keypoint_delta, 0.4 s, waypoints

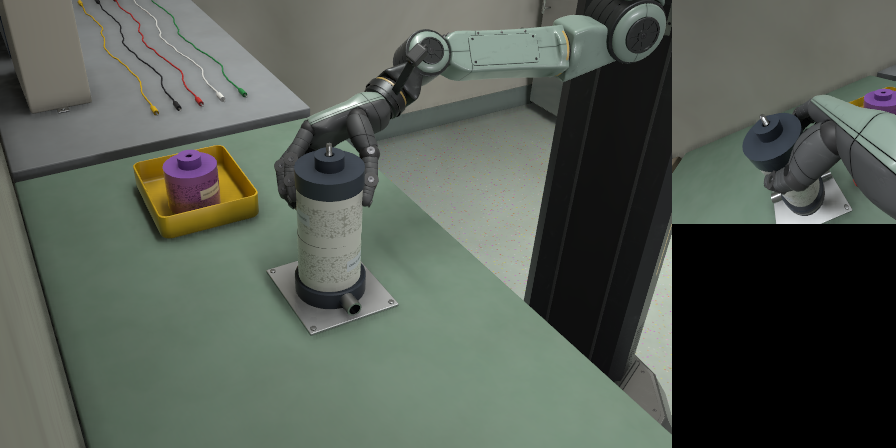R -10 532 858, -5 58 -81, -100 0 7, 78, tips 20 8 149, 27 104 150, 5 106 150, -16 100 146. Camera 1516, 0 56 83, 100 0 0

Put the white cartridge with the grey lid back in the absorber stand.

R500501500505499500496499500t500499500i500502500m500502500r500501500
